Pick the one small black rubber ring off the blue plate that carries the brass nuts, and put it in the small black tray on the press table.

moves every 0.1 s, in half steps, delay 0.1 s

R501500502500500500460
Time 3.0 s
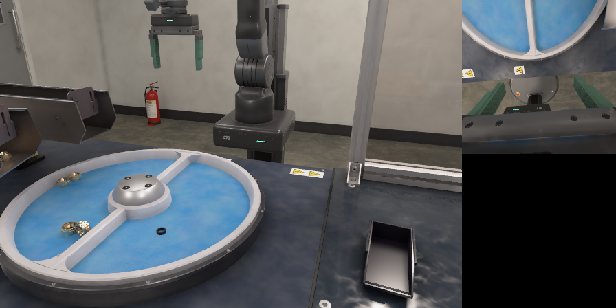C522 R465532478500600500405500533110e513441550

R501504487500494500460
R502510464500488500460
R503520436500478500460
R504530416500470500460
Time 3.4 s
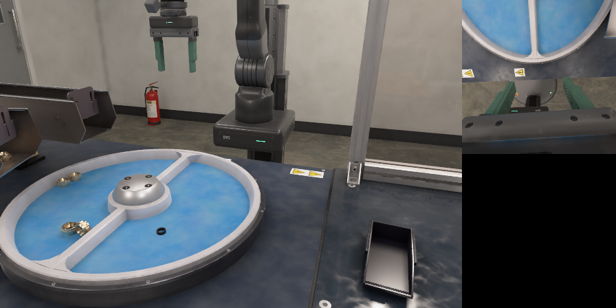C522 R465534473500600500404500527069e512441547

R504536406500466500470
R504538403500464500500
R503540404498464501500
R504542406497464500500
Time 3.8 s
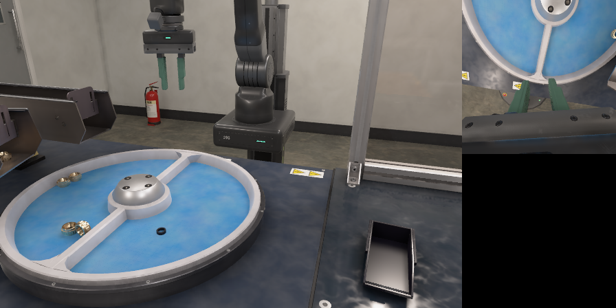C522 R465542453500600501400500501029e507447529

R503544409497464500500
R503546409500466500500
R503546412500466500500
R503550412497464500500
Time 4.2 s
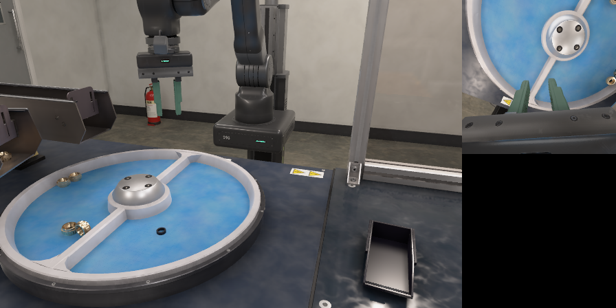C522 R465552432500600501403500475029e504456511

R504552413497464500500
R504554413498464501500
R503556414498466501500
R502558417497466500500
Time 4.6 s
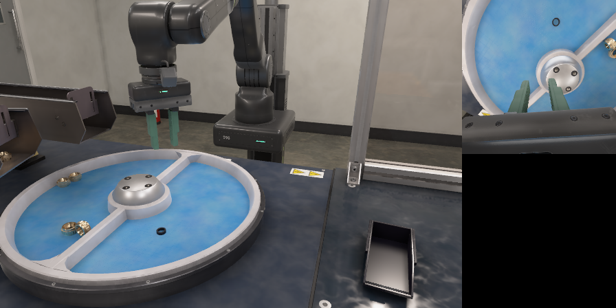C522 R465563413500600501413500450029e502470494

R503562422497464500500
R504566423498464501500
R502564434500470500500
R501558447499478498500
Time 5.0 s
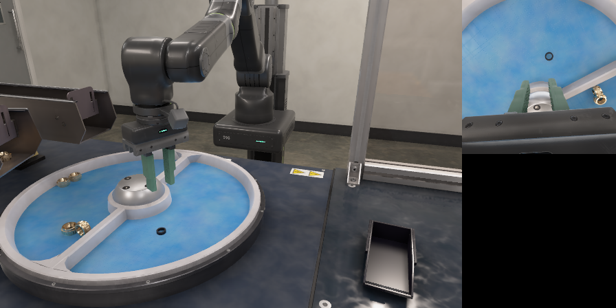C522 R466577396500600501429500429029e501488479

R502544464497488500500
R501530477498494501500
R500516490
R500508497
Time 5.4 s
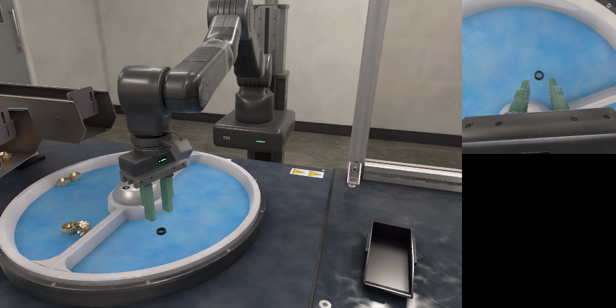C522 R466586388500600501436500423029e500501471

hold
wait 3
R500496503
hold
R500496503
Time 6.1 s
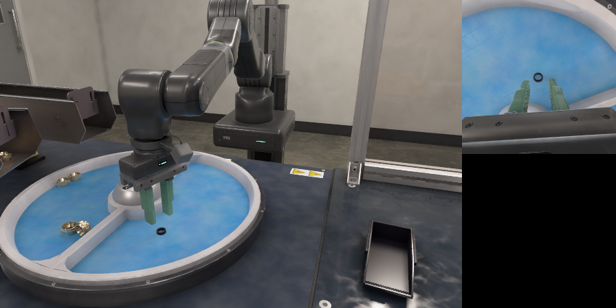C522 R466587388500600500435500424029e500502471

hold
hold
R500500503
R501516504
R502530506
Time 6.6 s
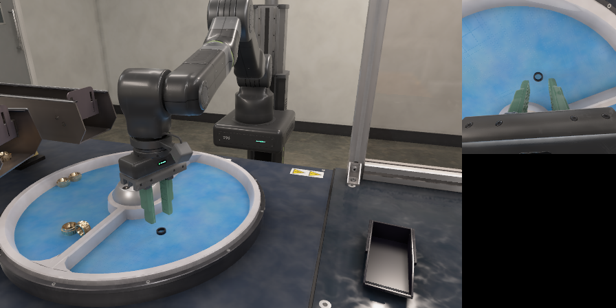C522 R466587388500600500435500424029e500502471

R502534506
R501528502
R501520502
R500512503
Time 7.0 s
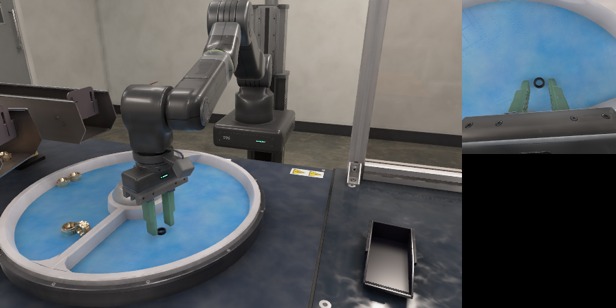C522 R466594389500600500435500424029e500504470

R500504503
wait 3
R501498502500500500496
hold
hold
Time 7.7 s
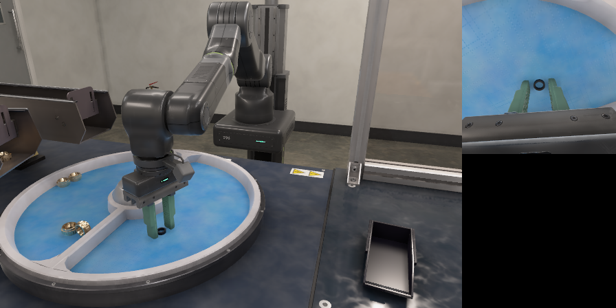C522 R466595389500600500435500424029e500505469

hold
R500498503500500500496
hold
R500498503500500500496
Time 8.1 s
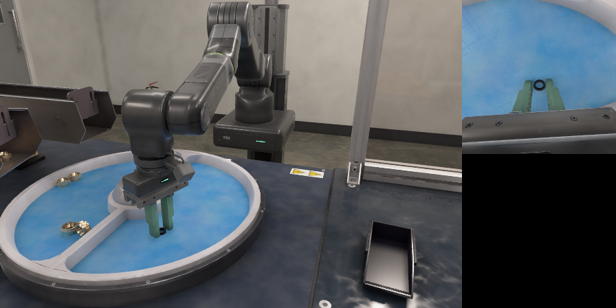C522 R466595389500600501435500424021e500505469

hold
R501498502497500500496
hold
R500498503500500500496
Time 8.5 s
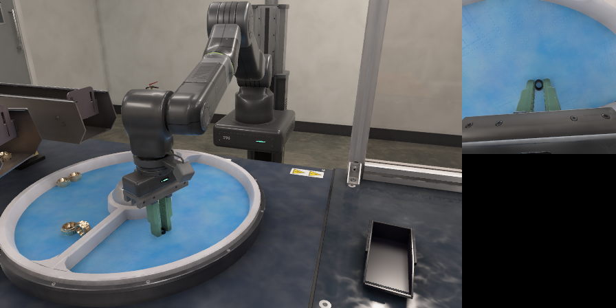C522 R466595389500600500435500424014e500504470

hold
R498498501500500500497
hold
R501498502
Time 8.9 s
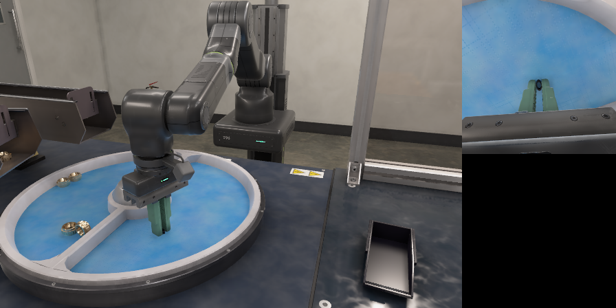C522 R466595389500600500435500424009e500505470

hold
hold
hold
R500484503
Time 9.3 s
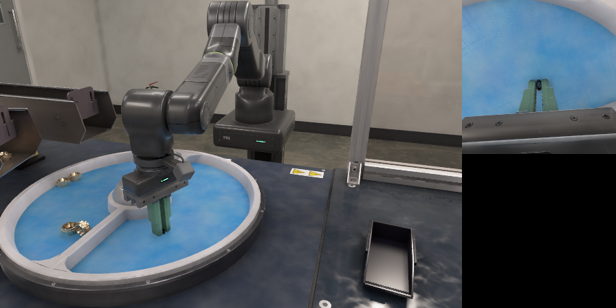C522 R466595389500600500435500424008e500505470

R502468503
R510450500
R524438500
R551436495499500498500
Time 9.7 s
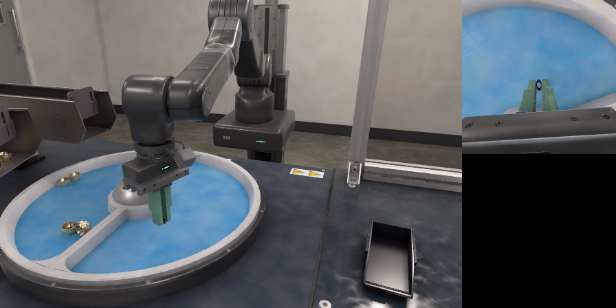C522 R467588389500600500435500424008e500502471

R579444493498500497500
R597460492498500497500
R603476490496500498500
R605486489496500498500
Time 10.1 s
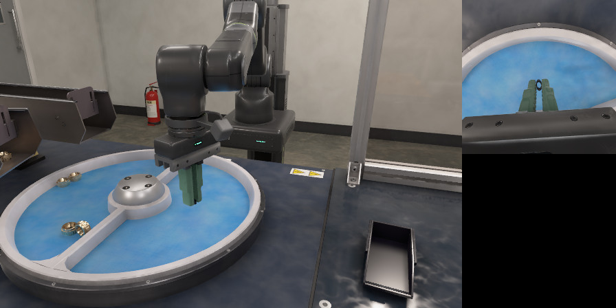C522 R485577386502600498435500424008e508494473

R606492490496500495500
R608496489496500495500
R608498489495500496500
R606502490
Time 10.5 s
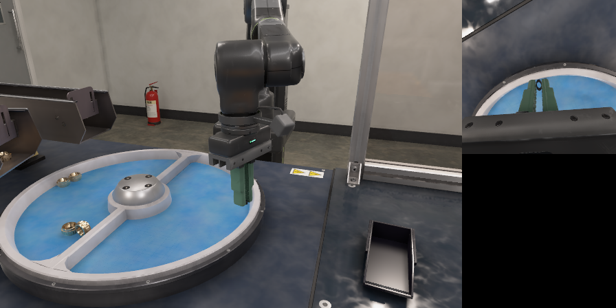C522 R508576383504600495435499424008e520492474

R605504491496500498500
R606508490496500495500
R606508490496498495500
R605510489495498496500
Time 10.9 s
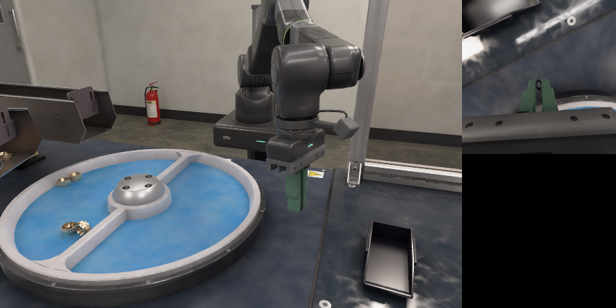C522 R531578380506600493435498424008e531493474

R605512489495500496500
R605516491495500496500
R600520492495500496500
R586522493
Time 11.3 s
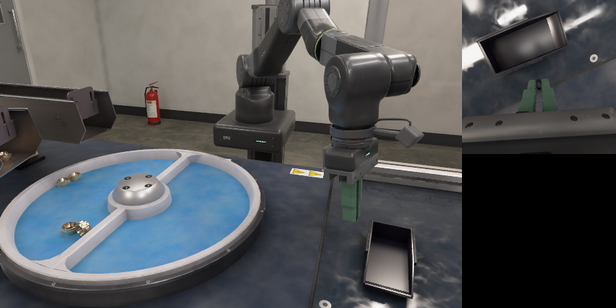C522 R554581377508599489436497423008e542498473

R569520493498500497500
R548516495
R530512498
R514506502
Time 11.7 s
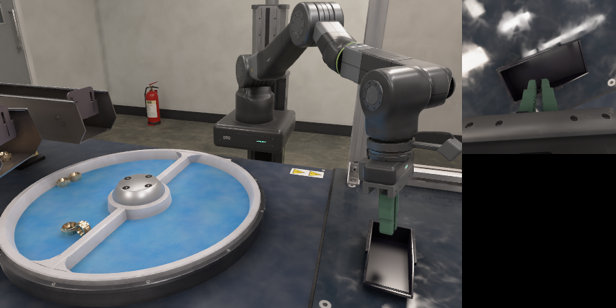C522 R567586375509599488436497423008e550505472

hold
hold
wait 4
R497498502
hold
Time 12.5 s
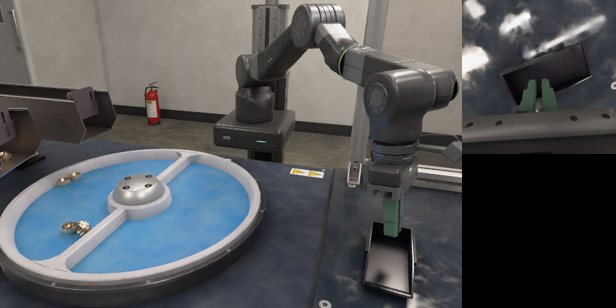C522 R568586375509599488436497423008e551506471

hold
hold
R500520503500498500500
R502544503
R502552503500498500500
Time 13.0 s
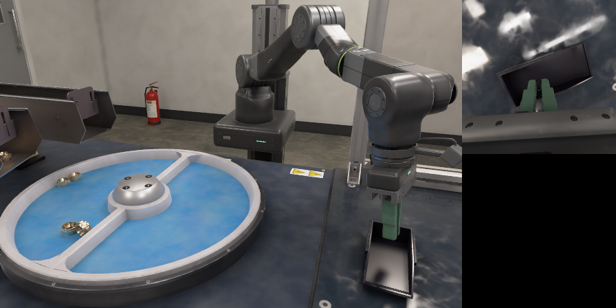C522 R568590375510599488436497423008e551507471

R500540503
R498526504
R498516504
hold
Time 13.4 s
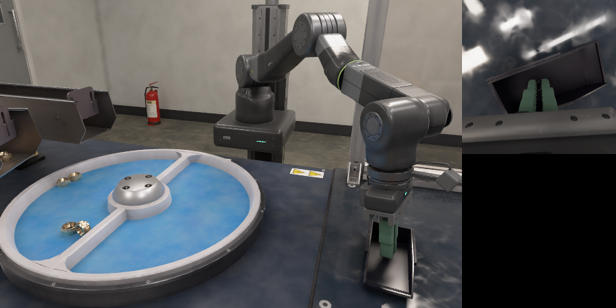C522 R569598375510599488437497423008e552511470

R498500501
hold
hold
R500496503497500500519
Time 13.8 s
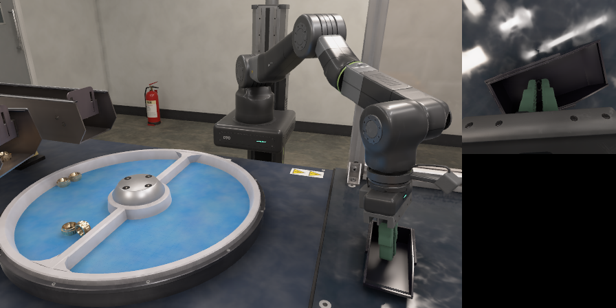C522 R569599375510599488437497423008e552512470

hold
R500496503500500500500
hold
hold
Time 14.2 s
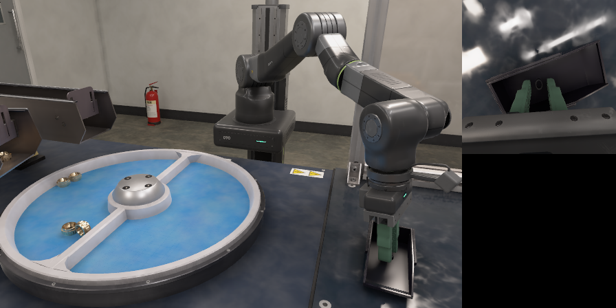C522 R569598375510599488437497423027e552511470

hold
R500496503
R500482503
R500464503
R498436504
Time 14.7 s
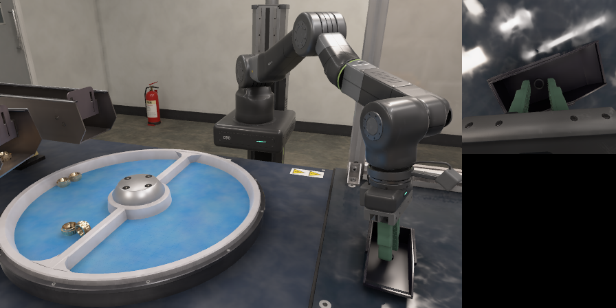C522 R569596375510599488437497423027e552511470

R495416506
R484402519
R475406533
R472428537
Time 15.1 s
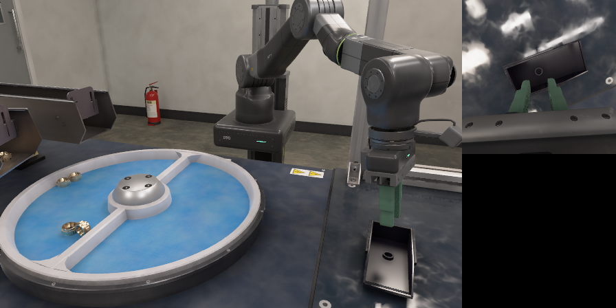C522 R567579377510599488437496423027e550501474

R478456531
R487480517
R495492506
hold
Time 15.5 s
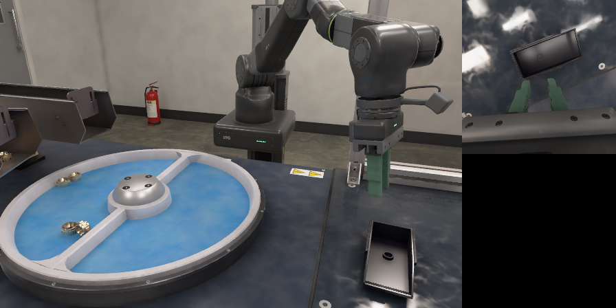C522 R563571382510599488437497423027e547490479

hold
hold
hold
hold
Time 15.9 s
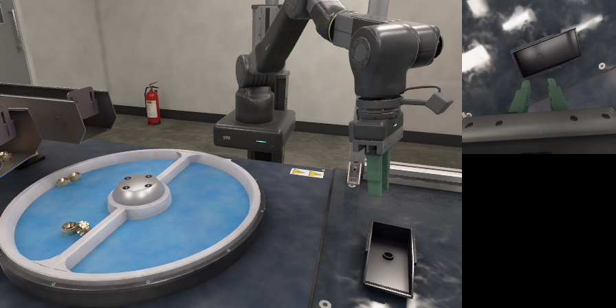C522 R563571382510599488437497423027e547490479

hold
hold
hold
hold
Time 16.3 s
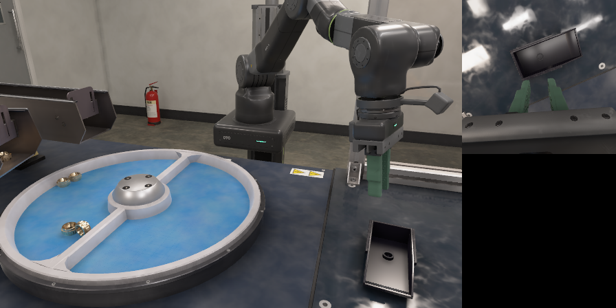C522 R563571382510599488437497423027e547490479

done
